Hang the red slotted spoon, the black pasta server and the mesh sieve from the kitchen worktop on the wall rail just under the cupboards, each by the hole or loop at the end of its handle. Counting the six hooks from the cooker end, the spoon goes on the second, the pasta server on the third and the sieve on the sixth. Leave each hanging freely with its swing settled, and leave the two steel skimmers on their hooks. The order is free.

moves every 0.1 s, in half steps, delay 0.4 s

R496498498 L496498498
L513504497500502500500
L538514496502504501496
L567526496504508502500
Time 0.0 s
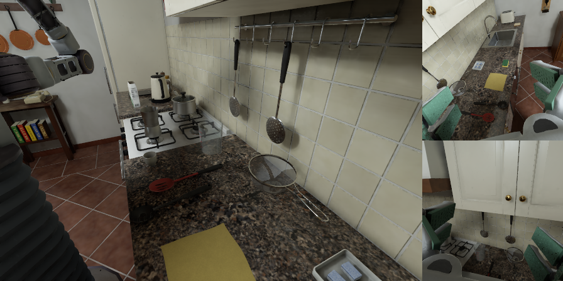C529 R415449328568507573568531433112e382528229 L392475393566550444436499423112e349526486

L587534497504510502494
L593540497502510501500
L592544499501510498497
L589550502500510496500
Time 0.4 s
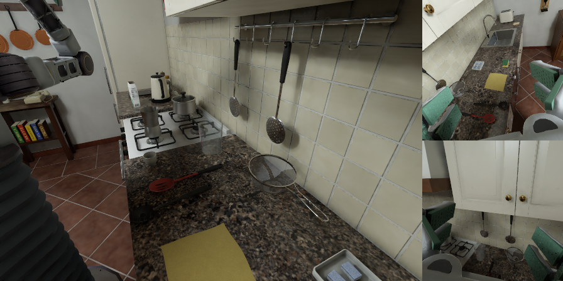C529 R415449328568507573568531433112e382528229 L400479392564551443433500425108e348528485

L585554505500508496497
L582558505498508495500
L581562507496508494500
L578566510495506493497
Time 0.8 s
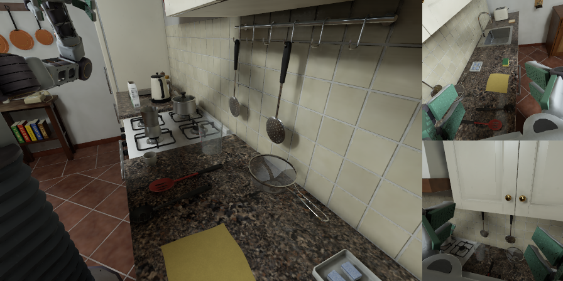C529 R415450328568507573568531433112e382528229 L420489392559552438427500431103e344530485

L577570512493504492494
L572572514491504491500
L568576516492502489497e490512497
L564578519492500489500e495512497
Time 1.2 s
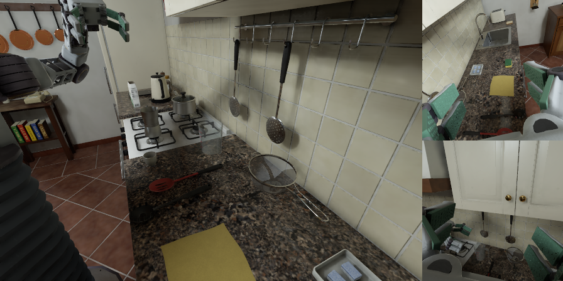C529 R415449328568507573568531433112e382528229 L438503394556548433423501436096e340532484

L562580520491498491497e498510499
L557586520491496491500e501510498
L554588522491492491497e501514498
L549588522491490491500
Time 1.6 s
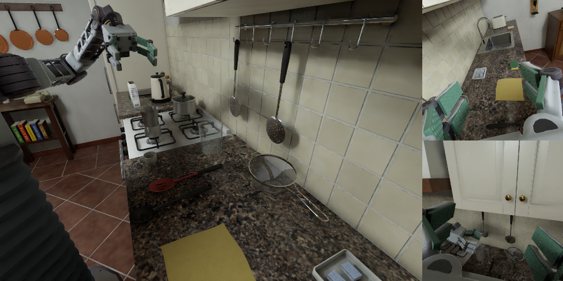C529 R415449328568507573568531433112e382528229 L453520397557540428421502438090e338534484

L548592524491486491497
L544592524493482492500
L540594527495478493497
L537594525496476494500e511510501
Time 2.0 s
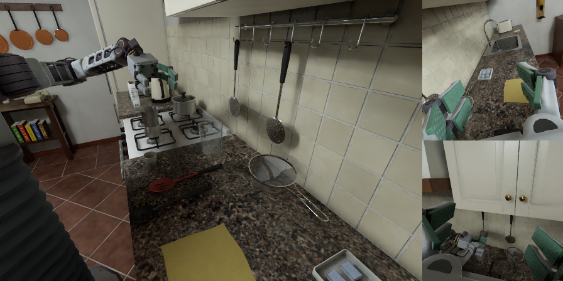C529 R415450328568507573568531433112e382528229 L466542402563530428424502435082e338538483

L534596526496470496497
L526580520497472496500
L515552514500480500500
R495496497 L509534509502484501500
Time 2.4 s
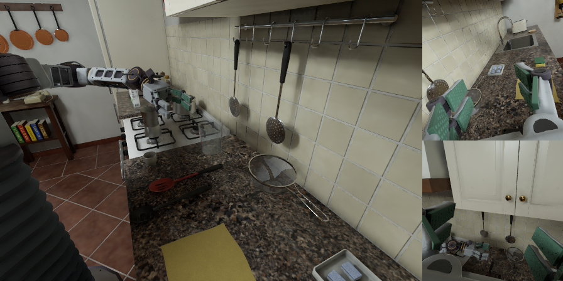C529 R415449328568507573568531433112e382528229 L475562407575524438436503424075e339540483

L506528505502486501500
L504528504500486500500
L507528508500486500497e537474503
L511542510501480503500e548482502
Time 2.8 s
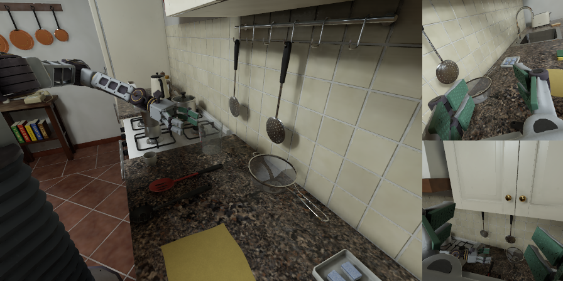C529 R415449328568507573568531433112e382528229 L479573410582523448446503416074e344532485

Re500500500 L513556511500470504497e565482499
L512562513501464507500
L510562512502462510500
L509552509502462510500
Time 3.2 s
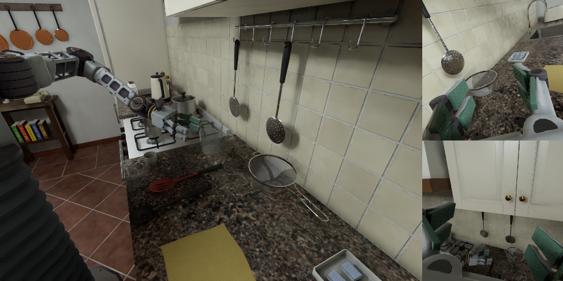C529 R415449328568507573568531433112e382528229 L481581411588524458456503410071e353525486

L507550508502464510497
L505546507499464511500
L504540506498464513500
L504538504498464513500
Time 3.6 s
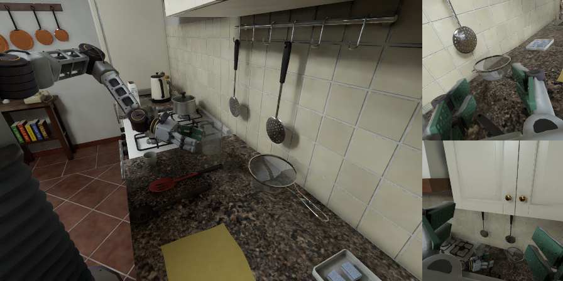C529 R415449328568507573568531433112e382527229 L483594414594529482481502402069e368523484

L503536504497464514497
L501532503496464513500
L502530501496464513500
L502528501496466513500
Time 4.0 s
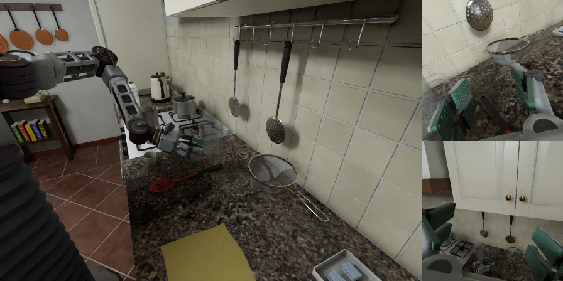C529 R415449328568507573568531433112e382527229 L485605416592538510510501401064e382527481

L500528500495466515500
L500522500494472513500
L500514500496478509497
L498506499497488505497
